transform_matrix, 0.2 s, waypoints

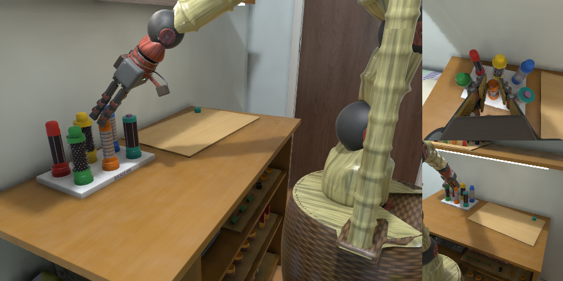R 588 338 173, 62 25 -74, 39 -92 1, 28. Camera -102 790 390, 57 -74 -36, -80 -60 -1
matrix: 0.681 0.385 0.623 0.588 0.291 -0.923 0.253 0.338 0.672 0.009 -0.741 0.173; gripper: 0.028

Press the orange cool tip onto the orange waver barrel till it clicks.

matrix: 0.684 0.385 0.619 0.587 0.293 -0.923 0.250 0.338 0.667 0.011 -0.745 0.172; gripper: 0.044
